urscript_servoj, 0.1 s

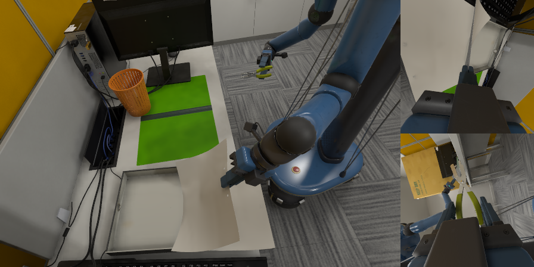R joints 39 -5 54 73 -108 -40, 305 -137 735, 25 97 0, -6 1 -100, 60. L joints 57 8 105 28 -83 47, 433 571 896, 63 12 -77, 76 14 64, 2. Torso joints 673. Base. Camera 402 849 1436, 18 -62 -76, -98 -14 -11
servoj([0.6824, -0.0939, 0.9484, 1.2777, -1.8875, -0.6998]) # right
rq_move(93) # right
servoj([0.9978, 0.1316, 1.8251, 0.4872, -1.4543, 0.8206]) # left
rq_move(251) # left
set_torso([0.673])
set_base([0.000, 0.000, 0.0000])

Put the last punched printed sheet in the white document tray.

servoj([0.6820, -0.0937, 0.9478, 1.2786, -1.8875, -0.7000]) # right
rq_move(95) # right
servoj([1.0819, 0.0398, 1.8207, 0.6092, -1.3453, 0.6888]) # left
rq_move(254) # left
set_base([0.000, 0.000, -0.0002])
